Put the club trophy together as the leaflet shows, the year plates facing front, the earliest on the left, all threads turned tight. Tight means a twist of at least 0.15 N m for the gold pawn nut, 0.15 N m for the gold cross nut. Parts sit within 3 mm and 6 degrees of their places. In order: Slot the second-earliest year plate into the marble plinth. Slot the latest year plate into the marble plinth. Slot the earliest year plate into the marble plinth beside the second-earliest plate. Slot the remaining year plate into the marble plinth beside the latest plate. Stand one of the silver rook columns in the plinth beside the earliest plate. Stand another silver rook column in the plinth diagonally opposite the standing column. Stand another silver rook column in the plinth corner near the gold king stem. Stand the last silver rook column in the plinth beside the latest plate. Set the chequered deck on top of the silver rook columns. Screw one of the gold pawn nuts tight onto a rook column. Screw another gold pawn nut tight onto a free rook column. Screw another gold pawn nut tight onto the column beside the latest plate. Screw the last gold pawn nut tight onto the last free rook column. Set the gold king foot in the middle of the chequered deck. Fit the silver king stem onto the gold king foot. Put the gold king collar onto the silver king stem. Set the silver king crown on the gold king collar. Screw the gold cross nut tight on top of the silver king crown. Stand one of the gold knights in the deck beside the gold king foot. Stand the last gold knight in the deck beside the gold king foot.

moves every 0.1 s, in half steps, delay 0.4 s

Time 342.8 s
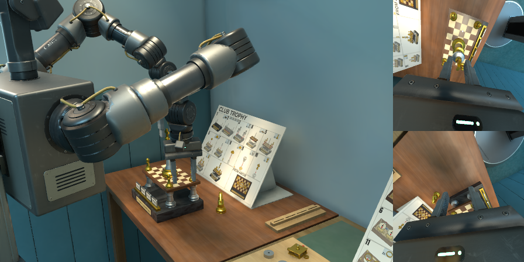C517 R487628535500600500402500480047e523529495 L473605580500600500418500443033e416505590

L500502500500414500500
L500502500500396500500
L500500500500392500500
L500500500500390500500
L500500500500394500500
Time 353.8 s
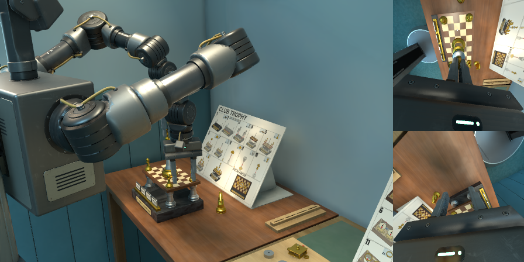C517 R487628535500600500402500480047e523529496 L472606580500600500599500512005e416516599

L502500500500606500500e499476480
L502500500500608500500
L502500498500610500500
L502500498500610500500
L502500498500608500500
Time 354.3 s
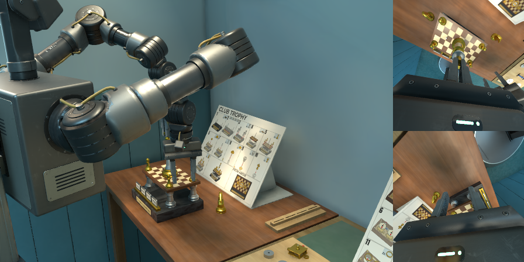C517 R487628535500600500402500480047e523529496 L472606580500600500566500425005e416512596

L502500498500608500500
L502500498500608500500e502492490
L502500498500604500500e502498496
L502500498500588500500
L502500498500564500500e502500498
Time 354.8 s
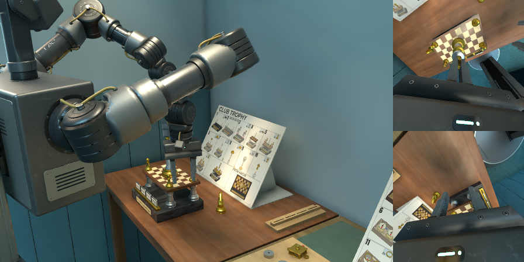C517 R487628535500600500402500480047e523529496 L472606580500600500474500404005e416506591

L502500498500534500500
hold
hold
L502500496500478500528
L502500496500452500500
